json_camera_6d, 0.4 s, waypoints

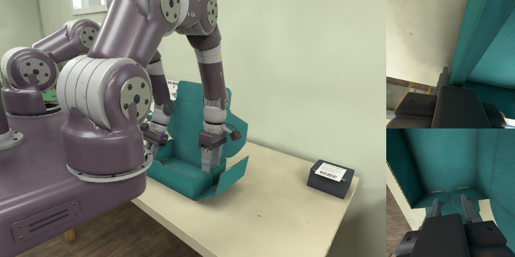R 60 122 787, -4 95 32, 60 -23 77, 50. L -178 126 926, -30 95 6, 77 28 -57, 15. Base. Camera 451, 5 -95 -32
{"right": {"position": [0.060, 0.122, 0.787], "rotation": [-0.800, -0.225, 0.555, 0.598, -0.234, 0.767], "gripper": 0.050}, "left": {"position": [-0.178, 0.126, 0.926], "rotation": [0.561, 0.126, 0.818, 0.770, 0.283, -0.572], "gripper": 0.015}, "base": [0.000, 0.000, 0.000]}

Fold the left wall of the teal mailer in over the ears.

{"right": {"position": [0.060, 0.131, 0.789], "rotation": [-0.800, -0.229, 0.555, 0.598, -0.226, 0.769], "gripper": 0.050}, "left": {"position": [-0.182, 0.136, 0.929], "rotation": [0.552, 0.141, 0.822, 0.767, 0.301, -0.567], "gripper": 0.010}, "base": [0.000, 0.000, 0.000]}
